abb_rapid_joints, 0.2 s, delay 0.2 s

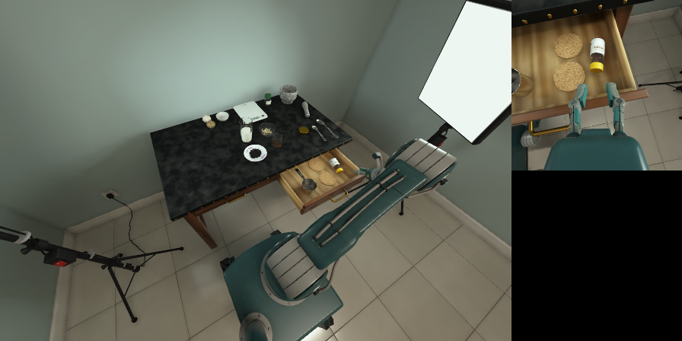R joints 85 58 85 73 51 48, 225 -598 136, 76 -13 -64, -16 -99 1, 28. Base. Camera 6 117 837, 53 -28 -80, -47 -88 0
MoveAbsJ [84.7,58.3,84.9,73.3,50.8,47.7], vmax, fine, tool0;
g_MoveTo 28.3;
Set_base [0.0,0.0,0.0];

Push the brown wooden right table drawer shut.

MoveAbsJ [94.8,67.5,79.7,73.0,67.4,35.3], vmax, fine, tool0;
g_MoveTo 4.0;
Set_base [-0.1,-0.1,0.0];
